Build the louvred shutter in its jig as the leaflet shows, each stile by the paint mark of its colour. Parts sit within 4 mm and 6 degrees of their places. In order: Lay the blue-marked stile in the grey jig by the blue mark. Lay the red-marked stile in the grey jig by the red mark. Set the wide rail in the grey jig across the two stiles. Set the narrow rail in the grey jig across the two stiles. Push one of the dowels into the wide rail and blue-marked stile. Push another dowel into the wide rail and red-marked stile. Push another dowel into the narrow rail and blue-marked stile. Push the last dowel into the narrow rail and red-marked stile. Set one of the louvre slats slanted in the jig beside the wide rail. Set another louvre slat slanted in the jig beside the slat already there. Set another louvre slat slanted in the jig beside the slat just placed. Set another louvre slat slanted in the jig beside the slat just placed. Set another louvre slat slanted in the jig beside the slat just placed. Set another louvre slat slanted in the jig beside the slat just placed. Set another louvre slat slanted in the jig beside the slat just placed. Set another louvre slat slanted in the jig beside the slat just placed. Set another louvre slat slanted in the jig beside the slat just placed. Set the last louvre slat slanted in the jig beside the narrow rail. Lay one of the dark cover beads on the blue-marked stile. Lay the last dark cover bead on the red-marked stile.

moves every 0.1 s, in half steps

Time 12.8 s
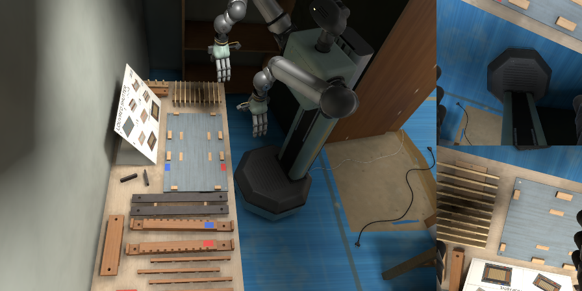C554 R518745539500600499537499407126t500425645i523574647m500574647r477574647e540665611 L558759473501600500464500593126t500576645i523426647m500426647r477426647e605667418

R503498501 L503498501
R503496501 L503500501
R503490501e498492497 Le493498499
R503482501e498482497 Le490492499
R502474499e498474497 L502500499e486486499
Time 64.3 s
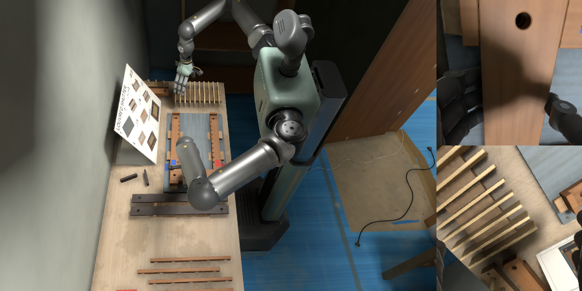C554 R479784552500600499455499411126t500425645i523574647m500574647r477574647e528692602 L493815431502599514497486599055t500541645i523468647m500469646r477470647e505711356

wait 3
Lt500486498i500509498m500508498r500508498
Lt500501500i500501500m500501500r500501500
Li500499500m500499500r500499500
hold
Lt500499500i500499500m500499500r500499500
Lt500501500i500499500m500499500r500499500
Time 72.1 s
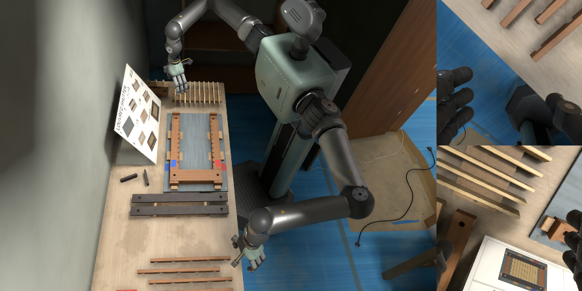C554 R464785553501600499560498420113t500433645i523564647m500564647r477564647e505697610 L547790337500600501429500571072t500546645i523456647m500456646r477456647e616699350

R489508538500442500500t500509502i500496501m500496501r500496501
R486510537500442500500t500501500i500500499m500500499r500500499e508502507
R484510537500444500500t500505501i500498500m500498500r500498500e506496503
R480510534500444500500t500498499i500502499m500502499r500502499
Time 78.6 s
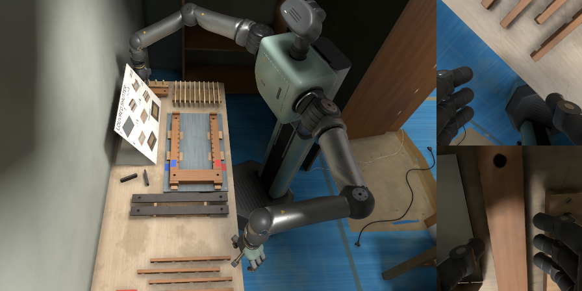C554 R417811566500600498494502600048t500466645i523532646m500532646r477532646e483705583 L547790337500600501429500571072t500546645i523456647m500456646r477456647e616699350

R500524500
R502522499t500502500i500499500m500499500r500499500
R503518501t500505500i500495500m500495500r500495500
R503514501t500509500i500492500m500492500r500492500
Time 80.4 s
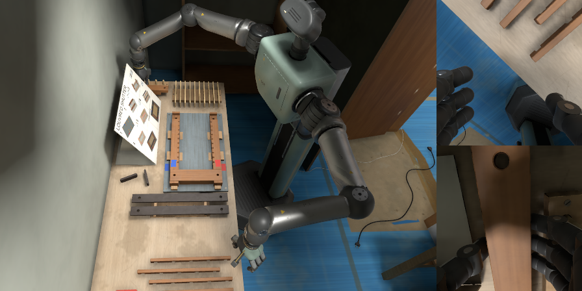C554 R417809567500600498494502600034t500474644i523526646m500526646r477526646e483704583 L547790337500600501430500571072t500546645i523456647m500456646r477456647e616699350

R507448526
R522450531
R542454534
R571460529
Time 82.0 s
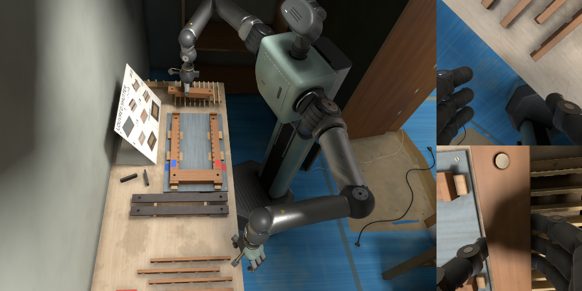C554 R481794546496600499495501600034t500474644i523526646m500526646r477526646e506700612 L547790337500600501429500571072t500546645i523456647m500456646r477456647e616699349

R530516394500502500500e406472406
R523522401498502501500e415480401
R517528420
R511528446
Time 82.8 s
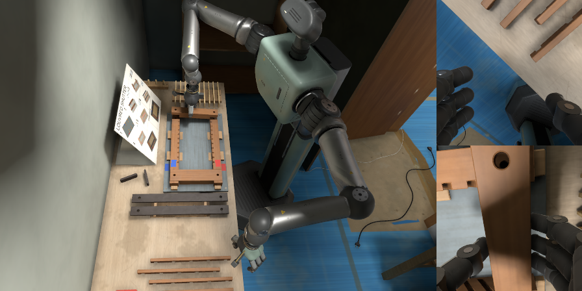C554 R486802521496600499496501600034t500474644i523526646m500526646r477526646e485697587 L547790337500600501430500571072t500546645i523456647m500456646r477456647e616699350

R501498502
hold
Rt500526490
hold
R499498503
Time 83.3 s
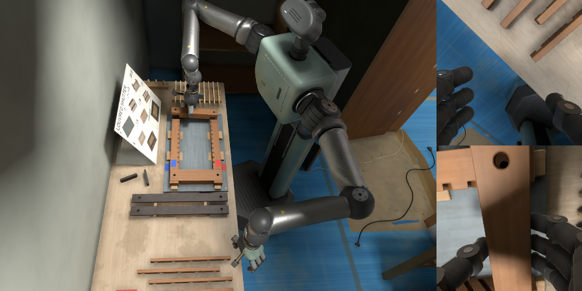C554 R486802521496600499496501600034t500474644i523526646m500526646r477526646e485697587 L547790336500600501429500571072t500546645i523456647m500456646r477456647e616699350

hold
hold
hold
R501502502
R501506502502498499500
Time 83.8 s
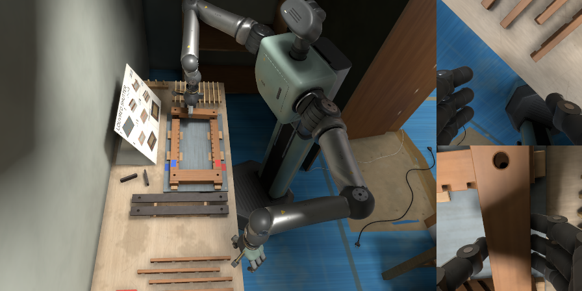C554 R486803521496600499495501600034t500474644i523526646m500526646r477526646e485698587 L547790336500600501430500571072t500546645i523456647m500456646r477456647e616699350

R504508503503496496500
R504508503
R501510502
R501510502
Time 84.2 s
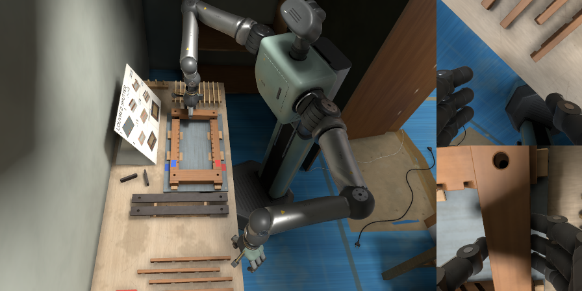C554 R486805521498600500494500600034t500474644i523526646m500526646r477526646e484699585 L547790336500600501430500571072t500546645i523456647m500456646r477456647e616699350

R501510502
R501510502
R501510502
R502508503
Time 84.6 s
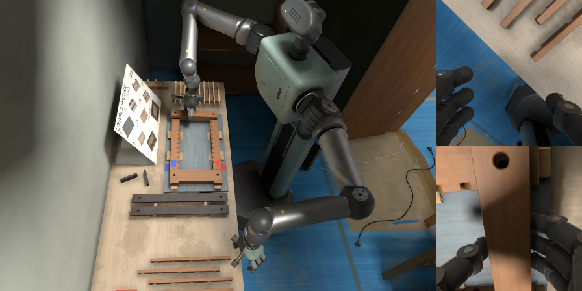C554 R486808521498600500494500600034t500474644i523526646m500526646r477526646e484700585 L547790336500600501430500571072t500546645i523456647m500456646r477456647e616699350

R504508503
R505506502
R507502501
R507502501
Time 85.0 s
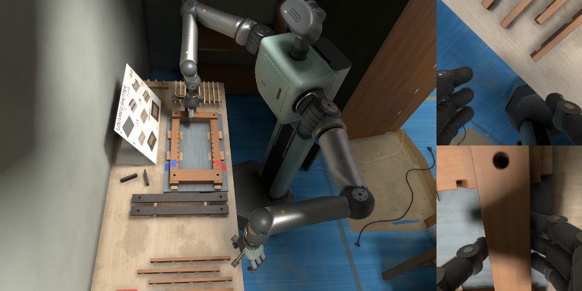C554 R487809521498600500494500600034t500474645i523526646m500526646r477526646e484701585 L547790336500600501430500571072t500546645i523456647m500456646r477456647e616699350

R505506502501500497500
R501508502500500496500
R498510501500500496500
R497510502500500496500
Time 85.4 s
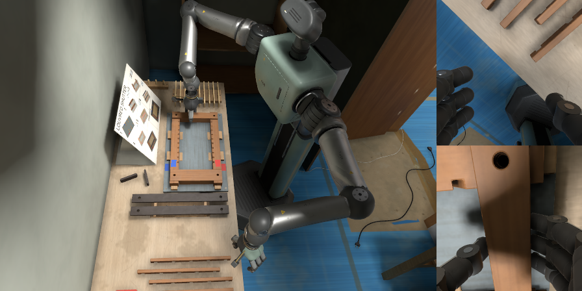C554 R487812521500600500494500600034t500474645i523526646m500526646r477526646e483702584 L547790337500600501429500571072t500546645i523456647m500456646r477456647e616699350

R499508503
R499508503
R501510502
R501508502
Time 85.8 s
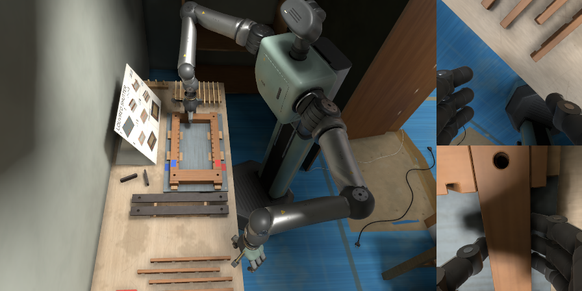C554 R487814521501600500494500600034t500474644i523526646m500526646r477526646e483703583 L547790336500600501430500571072t500546645i523456647m500456646r477456647e616699350

R501504502
hold
R501504502501500497500
hold
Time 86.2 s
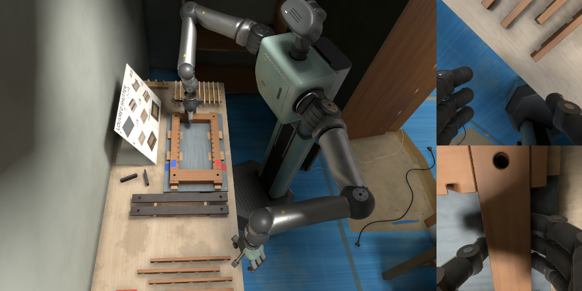C554 R487814521502600501494500600034t500474644i523526646m500526646r477526646e483703583 L547790336500600501430500571072t500546645i523456647m500456646r477456647e616699350

R501504502500500500500
hold
hold
R501498502
hold
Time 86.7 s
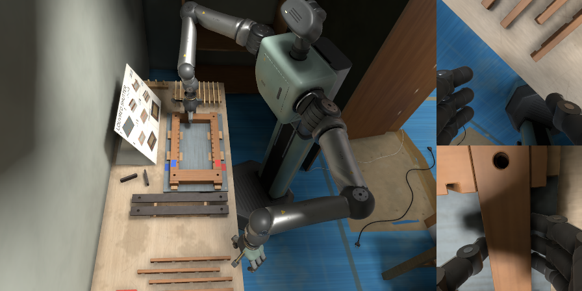C554 R487814521502600500494500600034t500474645i523526646m500526646r477526646e483703583 L547790336500600501430500571072t500546645i523456647m500456646r477456647e616699350

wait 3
R501498502
hold
hold
Rt500523492i500486496m500485496r500485496
Rt500511497i500493498m500493498r500493498
Rt500499500i500500501m500500501r500501500
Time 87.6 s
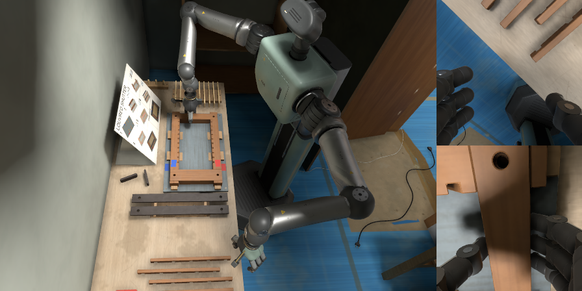C554 R487814521502600501494500600035t500473645i523526646m500526647r477526647e483703583 L547790336500600501430500571072t500546645i523456647m500456646r477456647e616699350

Ri500501500m500501500
R501500502i500501500m500501500r500501500
Rt500500499r500501500
Rt500499500i500502500m500502500r500502500
Rt500495500i500505500m500505500r500505500
Rt500494500i500505500
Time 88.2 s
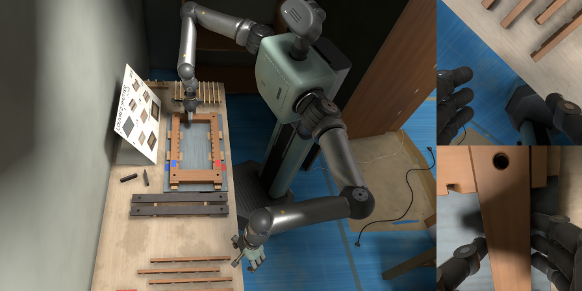C554 R486814521502600501494500600040t500471645i523529647m500529647r477529647e483703583 L547790336500600501429500571072t500546645i523456647m500456646r477456647e616699350

Rr500503500
Rt500497500i500501500
Rt500499500
hold
R501492502
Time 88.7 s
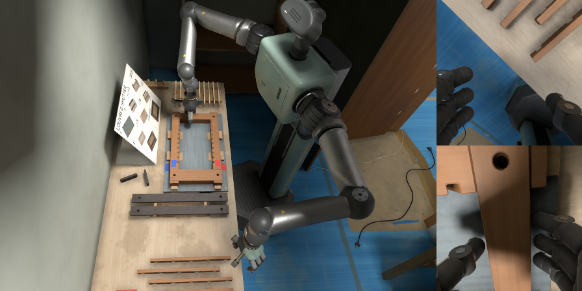C554 R486814521502600501494500600048t500466645i523532647m500532647r477532647e483703583 L547790336500600501430500571072t500546645i523456647m500456646r477456647e616699350

R501484502
R501466502
R501446502
R501440502499500503500
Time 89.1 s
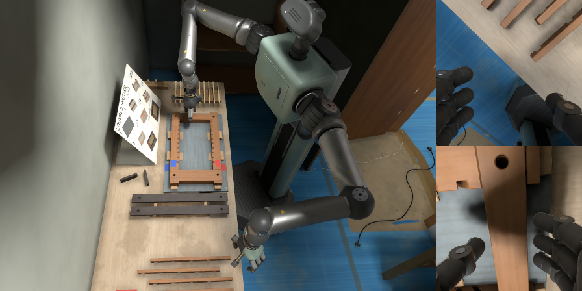C554 R486807521502600500494500600048t500466645i523532647m500532647r477532647e484700585 L547790336500600501430500571072t500546645i523456647m500456646r477456647e616699350

R501444502497500504500
R501462502
R501484502
hold
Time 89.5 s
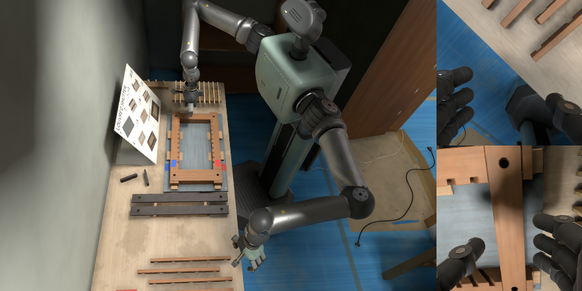C554 R487798521500600499494501600048t500466645i523532647m500532647r477532647e486697588 L547790337500600501429500571072t500546645i523456647m500456646r477456647e616699350

hold
hold
Rt500497502i500506501m500503501r500506501
Rt500485504i500524502m500515503r500524503
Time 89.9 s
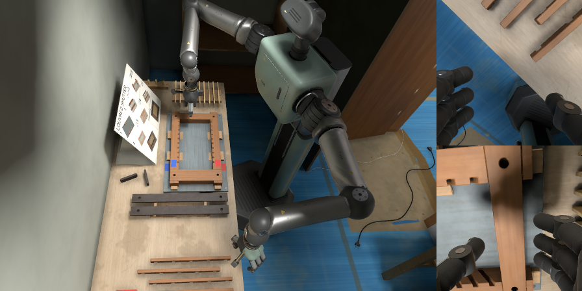C554 R486799521500600499494501600051t500465645i523534647m500533647r477534647e486697588 L547790336500600501430500571072t500546645i523456647m500456646r477456647e616699350

Rt500472503i500547497m500530502r500547497
Rt500463499i500557487m500536499r500557487
Rt500471498i500542486m500529497r500549481
Ri500529483
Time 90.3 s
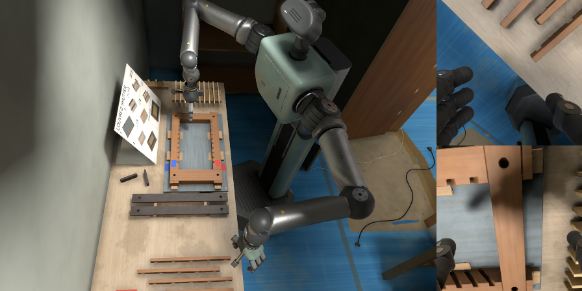C554 R486799521500600499494501600121t500431647i523590638m500570648r477593637e486697588 L547790336500600501429500571072t500546645i523456647m500456646r477456647e616699350

Rt500490497i500515489r500514489
Ri500509494r500506495
Rt500497499i500505496
R498496508t500502499m500496499
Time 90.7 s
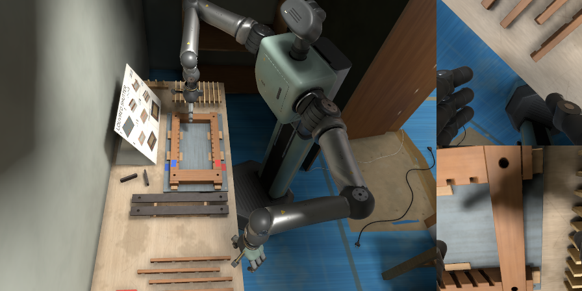C554 R486799521500600499494501600126t500425645i523602629m500573647r477603629e486697588 L547790336500600501430500571072t500546645i523456647m500456646r477456647e616699350

R493494516t500506500m500493500
R485492527t500510500m500490500
R481490536503500501500t500511500m500490500
R477492540t500509500m500489500
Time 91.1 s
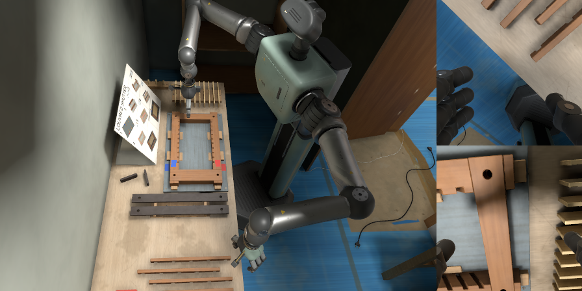C554 R483797527500600500494500600108t500436646i523603629m500562647r477603629e489697593 L547790337500600501430500571072t500546645i523456647m500456646r477456647e616699350

R475494541t500508499m500489499e522498531
R474496544t500506499m500489499e523496529
R473496542t500506500m500489500
R476498543503500501500t500506500m500489500
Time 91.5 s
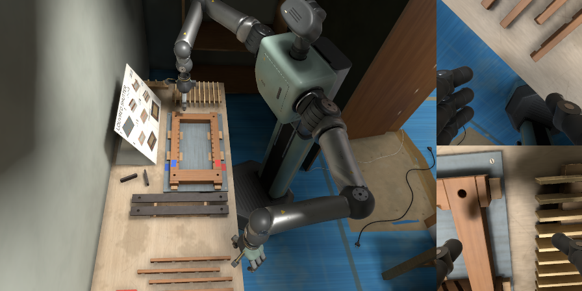C554 R477796536500600501494499600088t500443645i523603629m500549646r477603629e494696600 L547790337500600501429500571072t500546645i523456647m500456646r477456647e616699350

R476498543t500508500m500489501
R473498542t500509500m500488500
R473498542t500509500m500488500
R473500542502502499500t500509500m500488500
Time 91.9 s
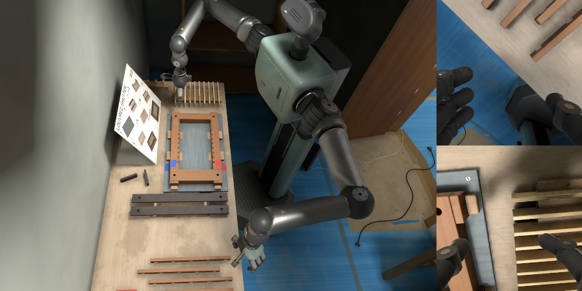C554 R471796545500600502494498600067t500451645i523603629m500536647r477603629e499698605 L547790337500600501430500571072t500546645i523456647m500456646r477456647e616699350

R475500541t500509500m500488500
R476500543503500501500t500509500m500488500
R476500543t500509500m500488500
R475502541t500509500m500495500
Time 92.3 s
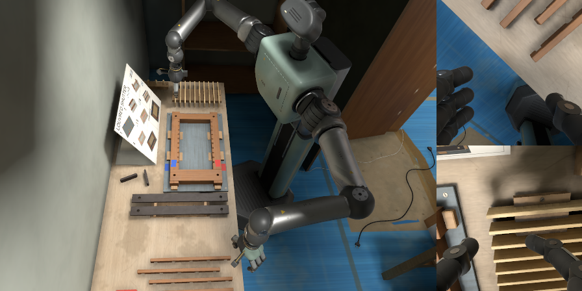C554 R465797554500600503494497600044t500461645i523603629m500522647r477603629e502699609 L547790337500600501430500571072t500546645i523456647m500456646r477456647e616699350

R473502542t500511500m500495500
R475502541503502501500t500512500m500496500
R476502543t500513500
R475502541t500513500
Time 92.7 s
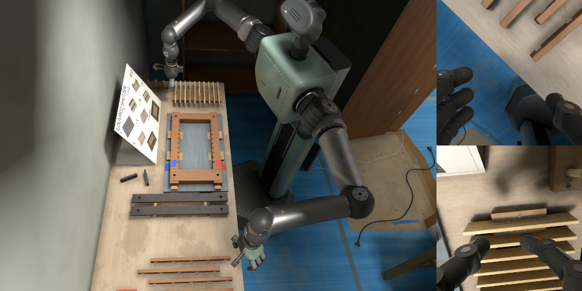C554 R459797563500600504495496600028t500473646i523603629m500518647r477603629e505700611 L547790337500600501429500571072t500546645i523456647m500456646r477456647e616699350

R475502541t500506498i500499501m500491497r500499501
R474502544503500501500t500502500i500500501m500499500r500499500
R476504543t500503499m500501500r500499500
R475504541t500505499i500499501m500497499r500499500
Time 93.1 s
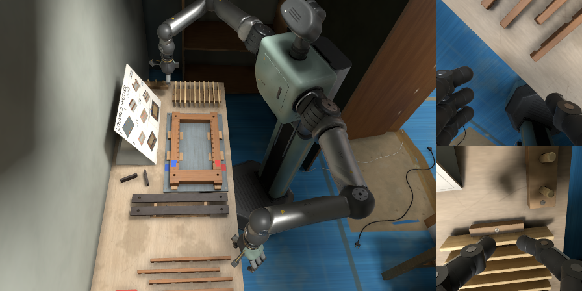C554 R453798572500600505495495600020t500478645i523602629m500516646r477601630e506701612 L547790337500600501430500571072t500546645i523456647m500456646r477456647e616699350

R474506540t500501500i500499500m500502500r500501499
R475506541503500501500t500502500e494494494
R477508540i500503497r500501500
R476512536i500502498m500502501r500501500
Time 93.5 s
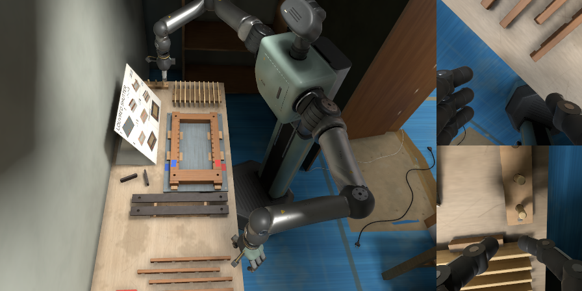C554 R447800581499600506495494600018t500480645i523599632m500516646r477603629e506701612 L547790337500600501430500571072t500546645i523456647m500456646r477456647e616699350

R482518533
R486520524501502502500
R493520516
R498514508i500502498
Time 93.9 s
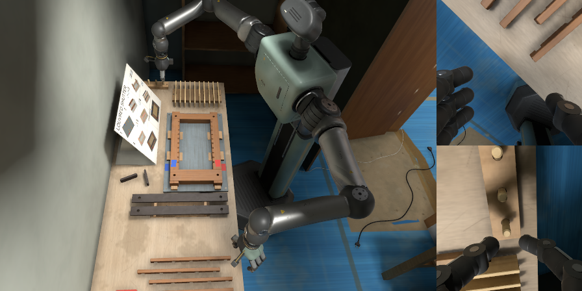C554 R444805585499600506496494600019t500481645i523598633m500517647r477603629e505702611 L547790337500600501430500571072t500546645i523456647m500456646r477456647e616699350

hold
hold
Ri500503498
hold
Ri500504497
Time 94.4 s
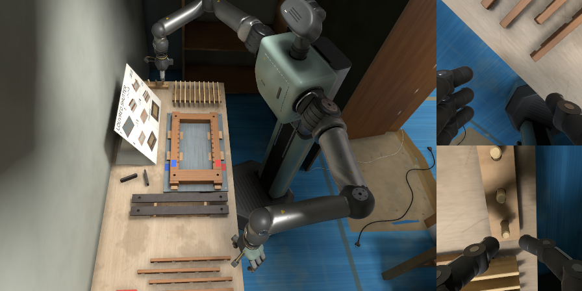C554 R444805585499600506496494600019t500481645i523598633m500517647r477603629e504702611 L547790337500600501430500571072t500546645i523456647m500456646r477456647e616699350

R502498499i500505496
hold
hold
R502504499500498500500
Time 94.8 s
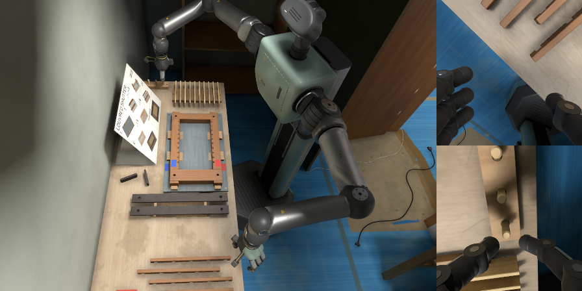C554 R444805585499600506496494600019t500481645i523602630m500517647r477603629e504702610 L547790337500600501429500571072t500546645i523456647m500456646r477456647e616699350

R502512499502496499500
R501518502
R501520502500498500500t500501500m500498500
R502518499t500504500m500495500
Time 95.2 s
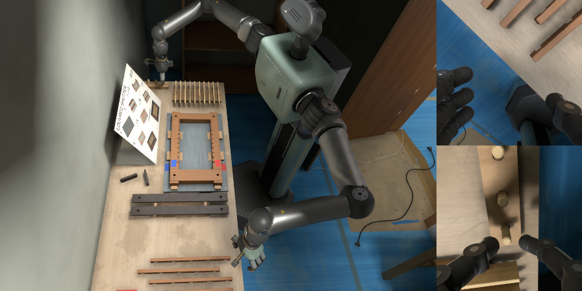C554 R444809585499600507494493600019t500481645i523603629m500517647r477603629e503702609 L547790337500600501429500571072t500546645i523456647m500456646r477456647e616699350

R503514501m500495500
Rt500504500m500495500
Rt500504500m500495500
R502498499t500504500m500495500
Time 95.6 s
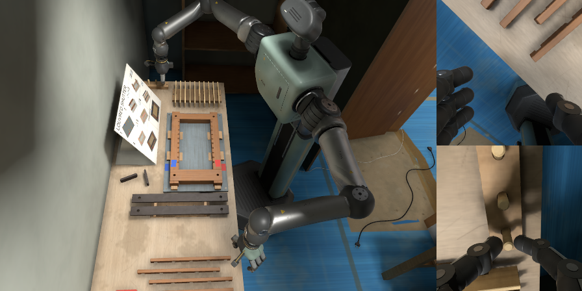C554 R444811585499600507494493600009t500485645i523603629m500512647r477603629e503703609 L547790337500600501430500571072t500546645i523456647m500456646r477456647e616699350

Rt500504501m500495500
Rt500502499m500496498
Rt500506497i500497503m500489494r500497502
Rt500510494i500494505m500482490r500494505
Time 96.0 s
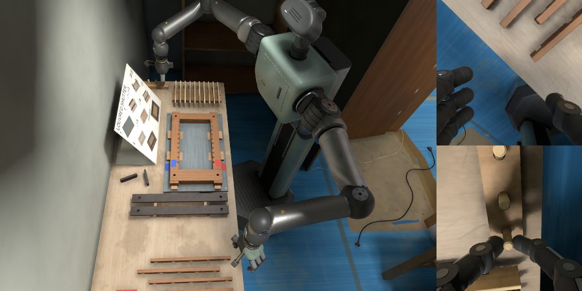C554 R444811585499600507494493600006t500486645i523602629m500510647r477602630e503703609 L547790337500600501429500571072t500546645i523456647m500456646r477456647e616699350

Rt500512495i500494505m500481491r500493506
R503496501t500512495i500494505r500494505
R503486501i500494505r500494505
R502472499i500494505r500494505
